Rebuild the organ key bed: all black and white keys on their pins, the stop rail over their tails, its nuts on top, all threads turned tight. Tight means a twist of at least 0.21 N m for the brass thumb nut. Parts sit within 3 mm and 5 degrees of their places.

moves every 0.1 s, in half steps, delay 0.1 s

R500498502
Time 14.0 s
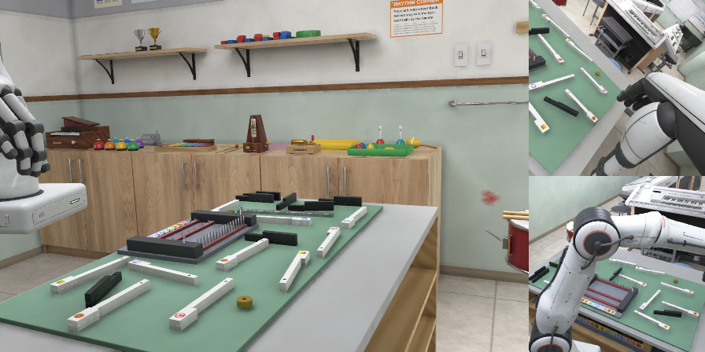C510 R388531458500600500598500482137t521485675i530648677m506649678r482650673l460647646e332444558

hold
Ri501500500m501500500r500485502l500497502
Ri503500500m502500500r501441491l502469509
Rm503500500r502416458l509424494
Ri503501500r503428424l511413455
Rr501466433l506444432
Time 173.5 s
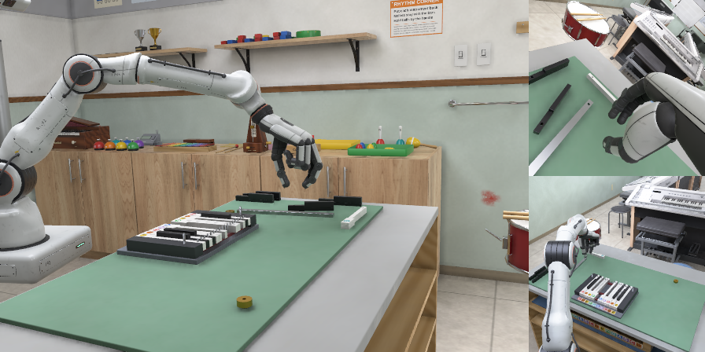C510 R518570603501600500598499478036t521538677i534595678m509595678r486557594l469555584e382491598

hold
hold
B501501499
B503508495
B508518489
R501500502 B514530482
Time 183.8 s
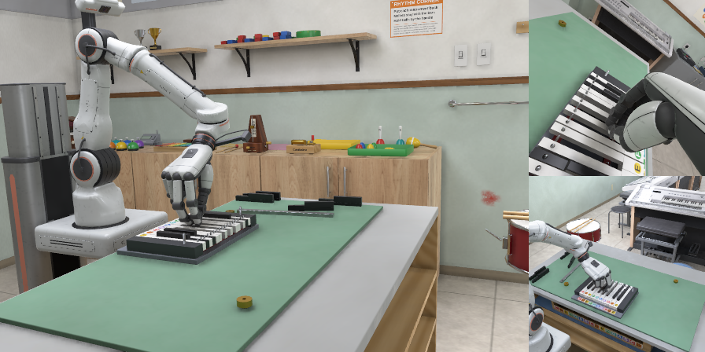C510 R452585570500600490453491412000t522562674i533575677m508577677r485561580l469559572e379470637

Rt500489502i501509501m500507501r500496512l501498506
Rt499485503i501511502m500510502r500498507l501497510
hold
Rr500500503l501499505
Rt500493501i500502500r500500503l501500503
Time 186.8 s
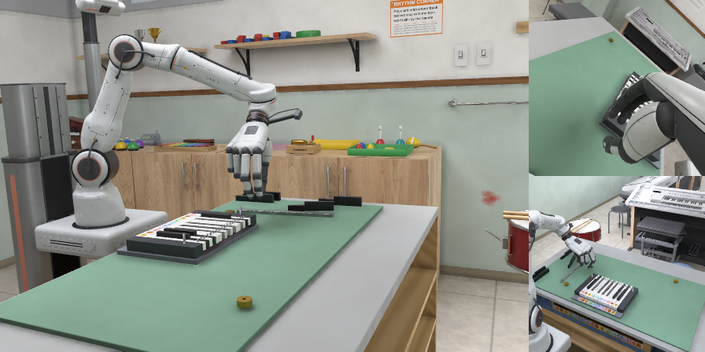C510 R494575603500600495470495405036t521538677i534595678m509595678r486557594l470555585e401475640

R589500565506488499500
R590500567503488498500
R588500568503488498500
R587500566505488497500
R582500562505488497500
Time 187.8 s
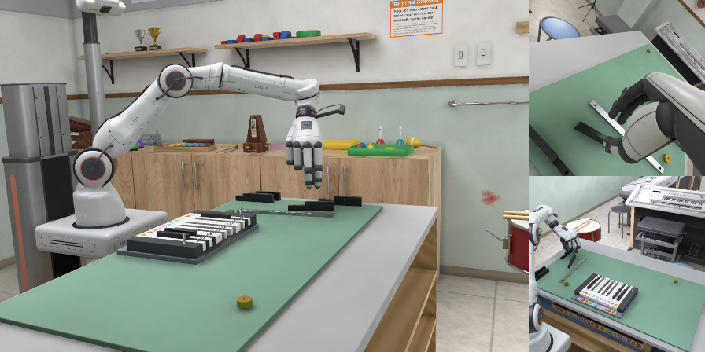C510 R534575634499600500488500401036t521538677i534595678m509595678r486557594l470555585e432497651

hold
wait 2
R497498499
R496498497
hold
hold
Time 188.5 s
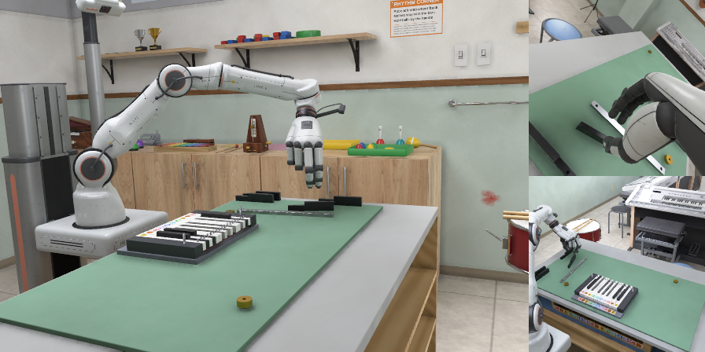C510 R534575633500600500488500401036t521538677i534595678m509595678r486557594l470555585e431496650

hold
R496520500t500506500i500495500m500494500
R494542501
R494558501t500506500m500494500
R493558499t500505500i500495500m500494500
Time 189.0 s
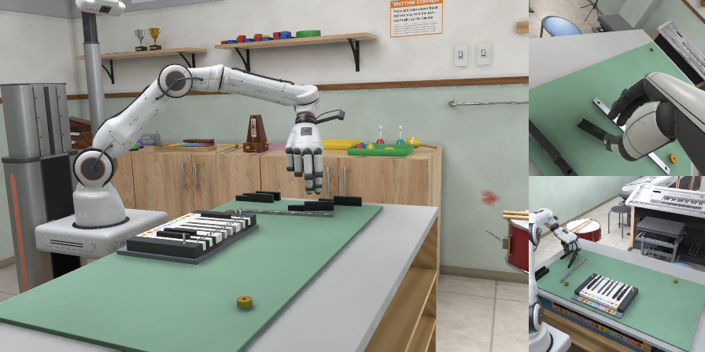C510 R533581633500600500488500401026t521543677i534591678m509590678r486557594l470555585e432497651

R495544498t500504500i500495500m500494500
R497526499t500504500i500495500m500494500
R497510499t500504500i500495500m500494500
Rt500504500i500495500m500494500
Rt500505500i500495500m500494499
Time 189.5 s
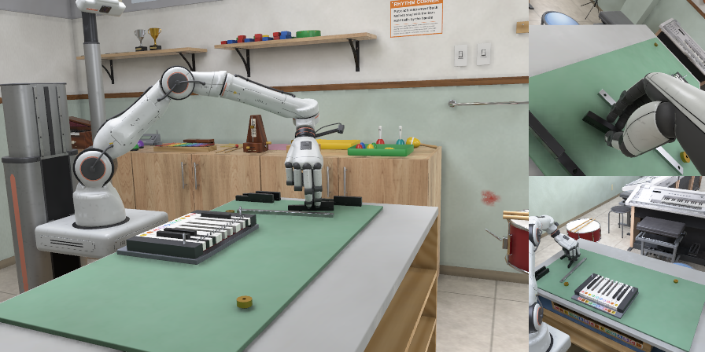C510 R533591633500600500488500401012t521549677i534584678m509581679r486557594l470555585e433498651

Rt500500499i500495500m500499499
Ri500495500
Rt500507498i499498499m500496498r500500499l500500499
Rt501515496i499497498m500492497r500501496l500500497
R497496499500498500500t502523494i498494497m499489496r500500496l501500496
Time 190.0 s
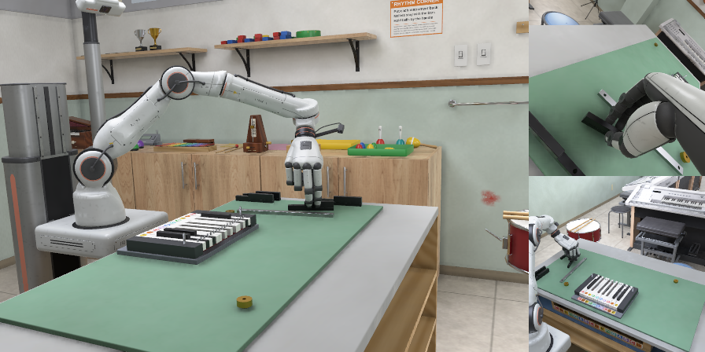C510 R533590633500600500488500401009t521549676i534579678m509579678r486557593l470555585e433498651

Rt502522493i498491496r500500496l501501496
Rm499489495r500500496l501501496
Rr500501496l501501496
Rr500501496
Rt502520493r500501496l500501497
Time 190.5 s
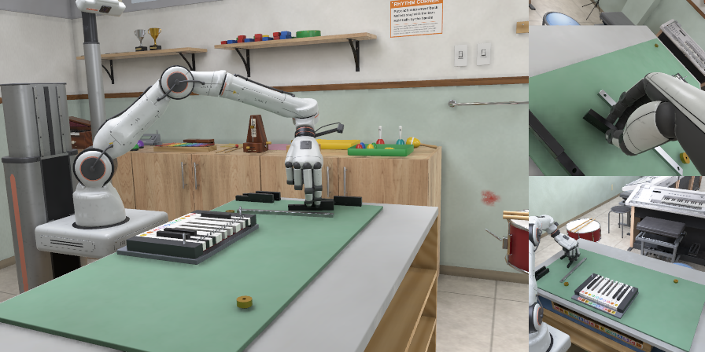C510 R533590633500600500489500401007t522552676i533580678m509579678r486558586l470557578e433498651

R496484497500498500500
R491470491500492500500r500501496l500501497
R478464480499476498500
R462468469499460498500r500501497l500501497
R450468459499448498500
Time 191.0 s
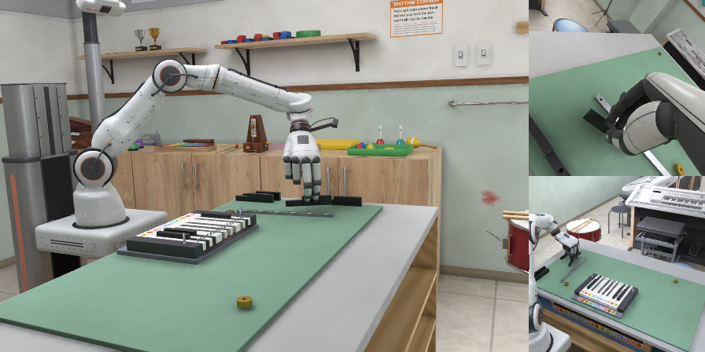C510 R530585631500600500502500400007t522552676i533580678m509579678r486559581l470558574e428493650

R442472454499442498500r499502498l500501498
R439478452499438498500
R439482452499436498500
R437480448498434497500
R438482450500436496500
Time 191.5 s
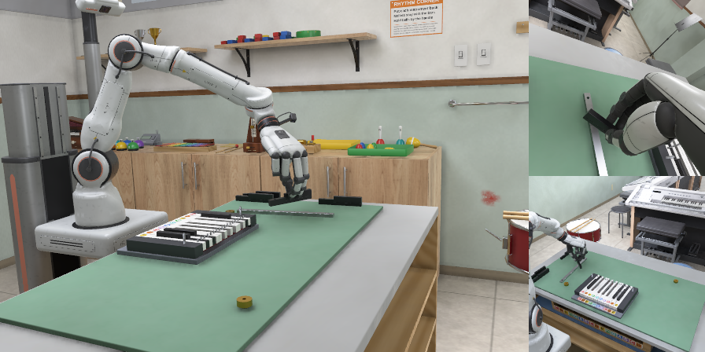C510 R515579618501600499556499417007t522552676i533580678m509579678r486560579l469559572e399475642

R447486458501446497500
R459488468499458498500
R466490471499466498500
R468490472502468499500
R472492474502472499500
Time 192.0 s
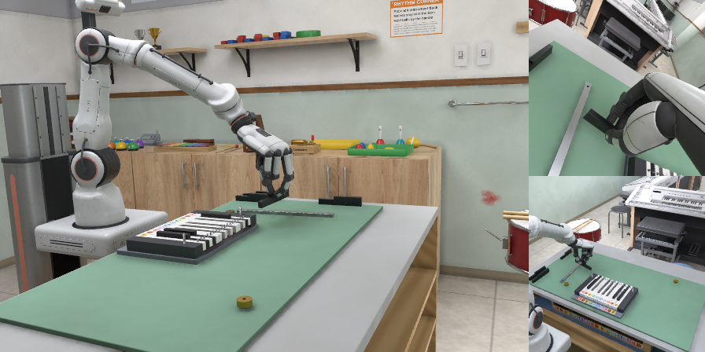C510 R503577609503600500586497450007t522552676i533580678m509579678r486560579l469559572e378470639

R476492477500474500500
R475494480500474500500
R475494480500474500500
R475494480500476500500t501519494r500501500
R475494480502474499500
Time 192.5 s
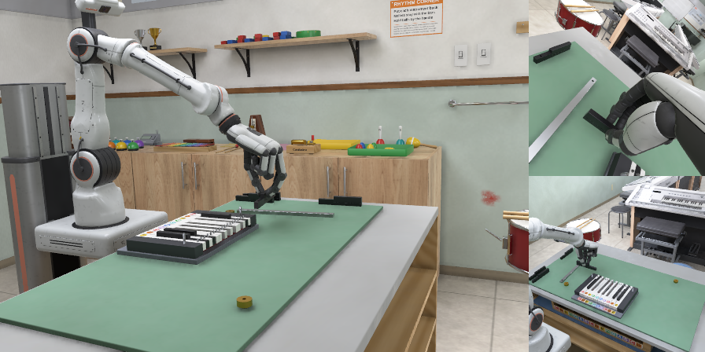C510 R496575603503600501596497473007t522552676i533580678m509579678r486560579l469559572e373469639

R474494478502472499500
R474494478502470499500
R474494478500470500500
R470494475500468500500
R465494469502462499500
